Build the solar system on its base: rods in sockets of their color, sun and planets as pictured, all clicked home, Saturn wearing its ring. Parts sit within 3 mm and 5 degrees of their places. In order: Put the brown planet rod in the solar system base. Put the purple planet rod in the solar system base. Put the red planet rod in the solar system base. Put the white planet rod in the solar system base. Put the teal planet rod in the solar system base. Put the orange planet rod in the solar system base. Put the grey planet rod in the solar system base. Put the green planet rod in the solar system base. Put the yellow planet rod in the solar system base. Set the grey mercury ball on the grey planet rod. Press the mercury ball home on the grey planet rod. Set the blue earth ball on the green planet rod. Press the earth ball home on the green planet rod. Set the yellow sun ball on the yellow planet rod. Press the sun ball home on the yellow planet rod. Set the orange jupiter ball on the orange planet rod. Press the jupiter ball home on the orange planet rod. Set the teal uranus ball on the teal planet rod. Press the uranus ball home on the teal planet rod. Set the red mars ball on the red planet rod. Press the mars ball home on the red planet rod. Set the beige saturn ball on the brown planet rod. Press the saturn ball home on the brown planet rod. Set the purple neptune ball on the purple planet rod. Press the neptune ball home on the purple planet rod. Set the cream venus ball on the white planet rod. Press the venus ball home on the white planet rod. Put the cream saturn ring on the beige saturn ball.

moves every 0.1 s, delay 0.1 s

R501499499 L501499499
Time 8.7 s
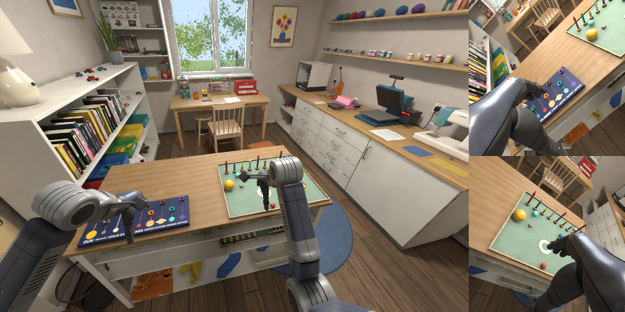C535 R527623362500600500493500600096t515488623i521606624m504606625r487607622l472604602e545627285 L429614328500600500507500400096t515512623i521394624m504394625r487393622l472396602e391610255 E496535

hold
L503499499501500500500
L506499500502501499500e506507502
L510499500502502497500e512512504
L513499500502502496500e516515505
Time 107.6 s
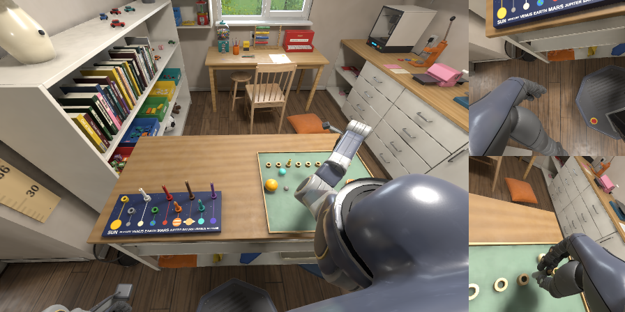C548 R622653394500600500560500580005t515536624i524554625m506556625r490541561l478540556e559614313 L436649240532585458551447432096t515512623i521394624m504394625r487393622l472396602e470626187 E474548

R482497496500496500500
R468495494500494500500
R455494492499492500500
R450494491499490499500
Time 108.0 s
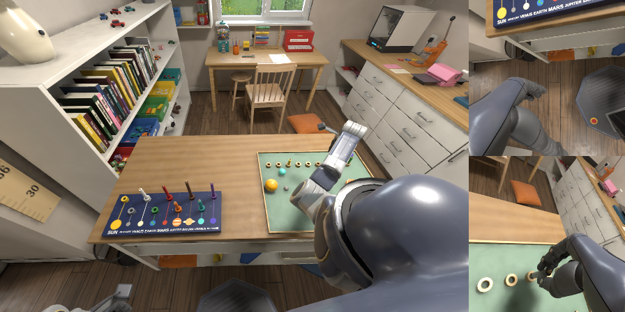C548 R611652392500600500554500584005t515536624i524554625m506556625r490541561l478540556e552620308 L436649240532585458551447432096t515512623i521394624m504394625r487393622l472396602e470626187 E474548

R448493491500490500500
R448493491500490500500
R448494491499490500500
R448494491499490501500
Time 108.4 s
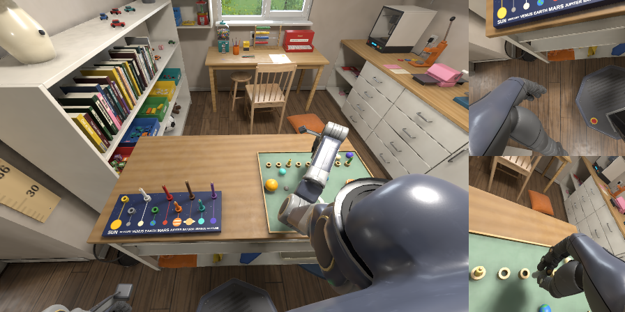C548 R589649389501600499540500592005t515536624i524554625m506556625r490541561l478540556e544626300 L436649240532585458551447432096t515512623i521394624m504394625r487393622l472396602e470626187 E474548

R448493491499489501500
R449493491499489500500
R449494491499490500500
R448494491499490500500
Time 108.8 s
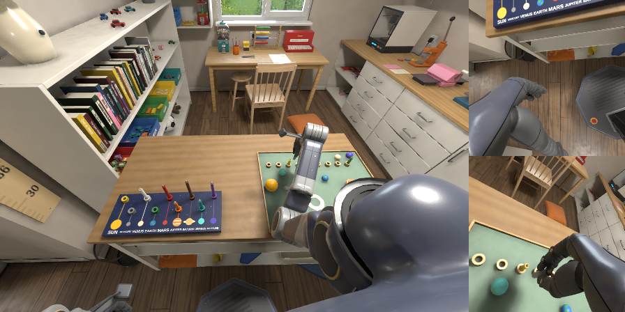C548 R565647385502600498525501597005t515536624i524554625m506556625r490541561l478540556e539629293 L436649240532585458551447432096t515512623i521394624m504394625r487393622l472396602e470626187 E474548

R448494490500490500500
R449494490500490501500
R449494489499490501500
R449493488499490500500
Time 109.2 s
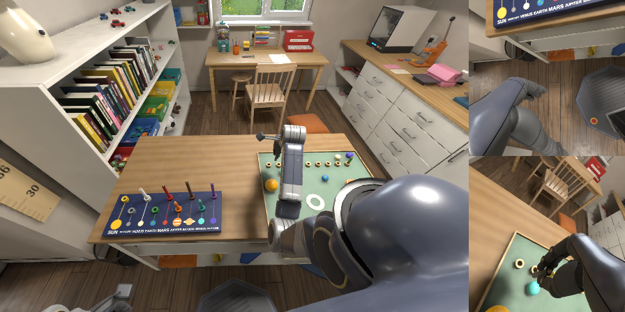C548 R542644381502600498509502600005t515536624i524554625m506556625r490541561l478540556e536631288 L436649240532585458551447432096t515512623i521394624m504394625r487393622l472396602e470626187 E474548

R450493488499490500500
R450494488499490500500t500505499i500498500l501500499
R450494487500490500500
R450493486500490500500
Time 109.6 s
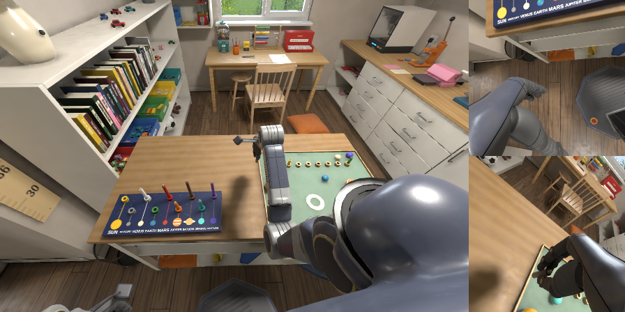C548 R520642376503600497494503600005t515536624i524555626m506556625r490541561l478540555e533631287 L436649240532585458550447432096t515512623i521394624m504394625r487393622l472396602e471626187 E474548

R450493485499489500500
R450493485499489501500
R451494485500490501500
R451494484500490500500
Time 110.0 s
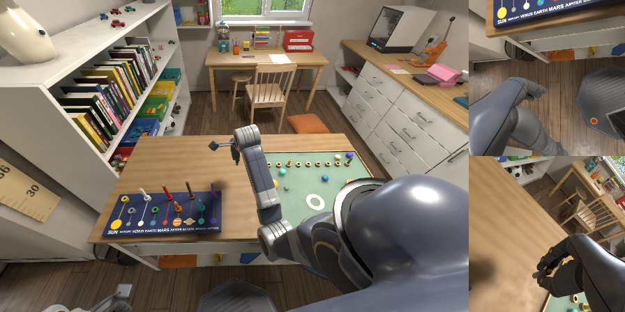C548 R497639369503600497478503597004t515536625i524555626m507557625r490541561l479540555e529630288 L436649240532585458550447432096t515512623i521394624m504394625r487393622l472396602e471626187 E474548

R451494483499490500500
R451493482499490500500
R452493481500490500500
R452494481500490500500
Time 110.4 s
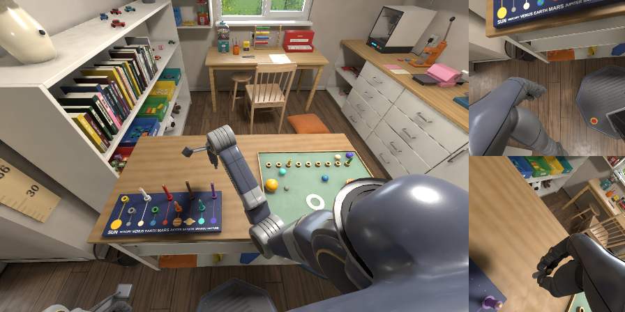C548 R475636362505600497463504593004t515536625i524555626m507557625r490541561l479540555e523628290 L436649240532585458550447432096t515512623i521394624m504394625r487393622l472396602e471626187 E474548

R452494481499489500500
R453493480499489501500
R453493480500490501500
R453494479500490500500
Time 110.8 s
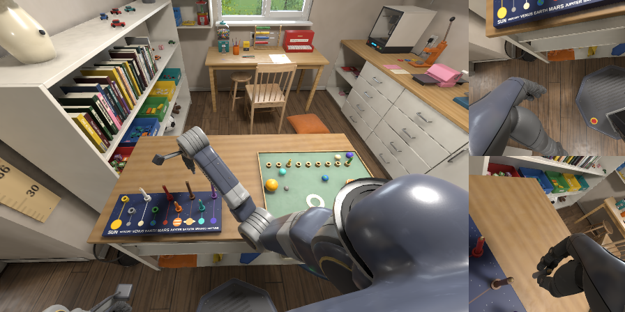C548 R453634353505600497448505585004t515536625i524555626m507557625r490541561l479540555e515623293 L436649240532585458550447432096t515512623i521394624m504394625r487393622l472396602e471626187 E474548

R453494478499490500500
R453493479499490501500
R453493479500490501500
R453494479500490500500
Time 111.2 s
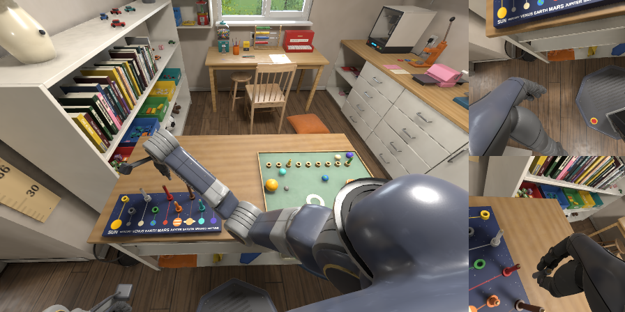C548 R432631344506600497436506576004t515536625i524555626m507557625r490541561l479540555e504617295 L436649240532585458550447432096t515512623i521394624m504394625r487393622l472396602e471626187 E474548

R453494479500490500500
R454494479500490501500
R454498479500490501500
R457508480500490500500
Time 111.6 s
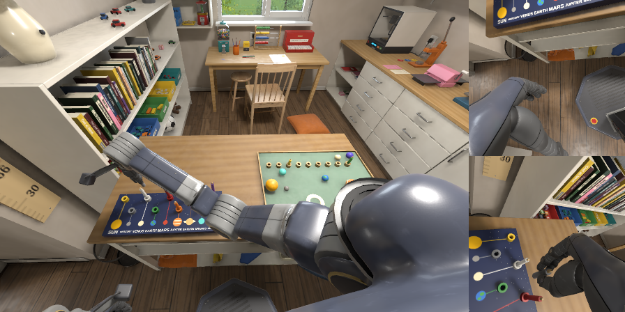C548 R410629334507600498424507565004t515536625i524555626m507557625r490541561l479540555e493607295 L436649240532585458550447432096t515512623i521394624m504394625r487393622l472396602e471626187 E474548

R461520482499491500500
R472533487500494501500
R484540492500496501500
R494535497
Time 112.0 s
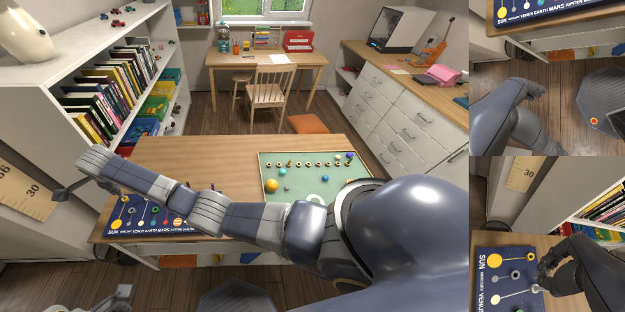C548 R395640327508600498417508556004t515536625i524555626m507557625r490541561l479540555e487601292 L436649240532585458550447432096t515512623i521394624m504394625r487393622l472396602e471626187 E474548

R499523499
R502511500
R502503500
hold
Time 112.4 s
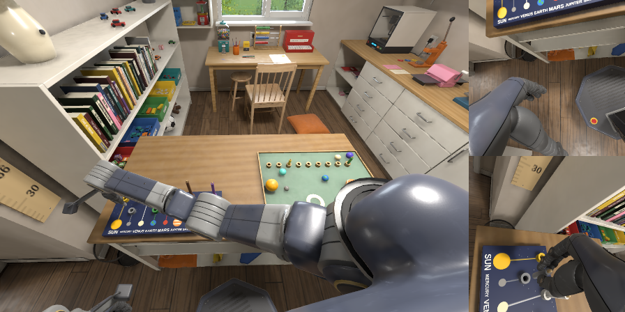C548 R394649327508600498417508555004t515536625i524555626m507557625r490541561l479540555e487602291 L436649240532585458550447432096t515512623i521394624m504394625r487393622l472396602e471626187 E474548

Ri499497498r500500499
hold
hold
R502499500
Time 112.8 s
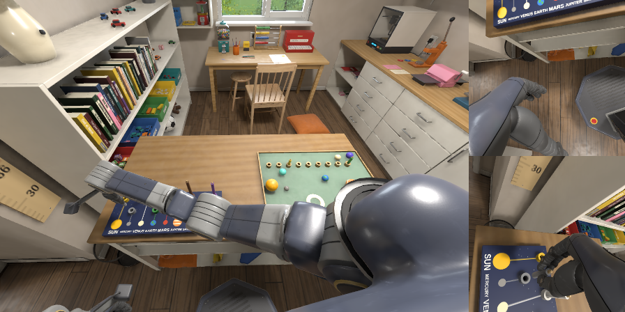C548 R394649327507600498417508555004t515536625i524554625m507557625r490541560l479540555e487602291 L436649240532585458550447432096t515512623i521394624m504394625r487393622l472396602e471626187 E474548

R503499500
hold
hold
hold
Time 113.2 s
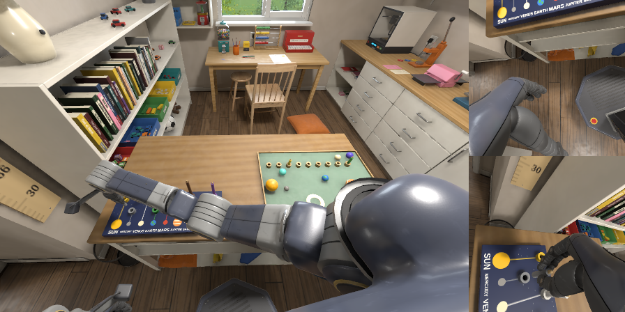C548 R394649327507600498417507555004t515536625i524554625m507557625r490541560l479540555e487603292 L436649240532585458550447432096t515512623i521394624m504394625r487393622l472396602e471626187 E474548

R501507500
R501514500501500500500
R502520500501500499500
R502523500501500499500
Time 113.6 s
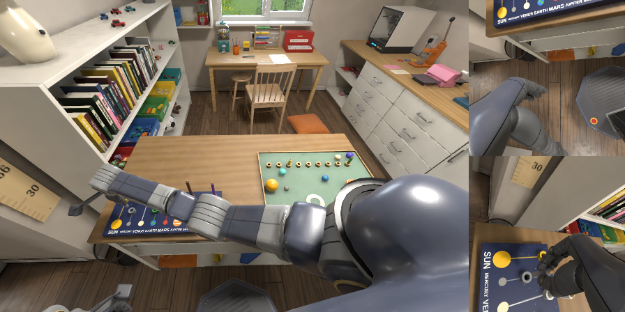C548 R394655327508600498417508555004t515536625i524554625m507557625r490541560l479540555e487603291 L436649240532585458550447432096t515512623i521394624m504394625r487393622l472396602e471626187 E474548

R501520500
R501516500
R501512500
R502509499
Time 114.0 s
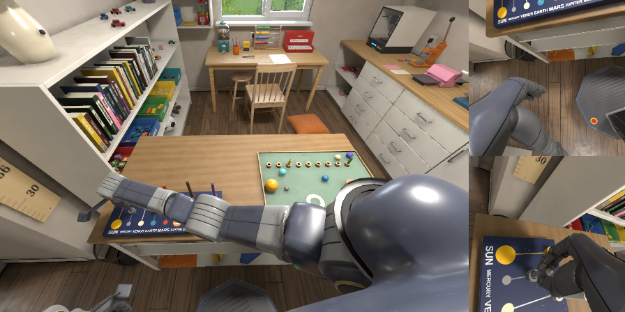C548 R394663327509600499417508555004t515536625i524554625m507557625r490541560l479540555e486602291 L436649240532585458550447432096t515512623i521394624m504394625r487393622l472396602e471626187 E474548

R501505499
hold
hold
R502499500
